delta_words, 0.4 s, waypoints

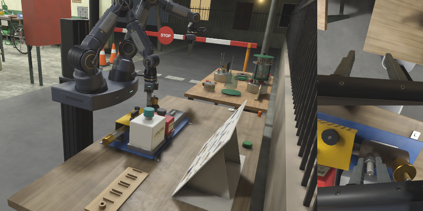R -18 471 1316, 0 100 1, 8 -1 100, 20. L 233 255 1774, 0 100 0, -25 0 -97, 58. Base. Camera 592, 3 35 94, 100 -7 0

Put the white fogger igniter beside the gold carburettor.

R left 1 down 3 cw 18 close 8 L right 0 tipaway 0 B500500500
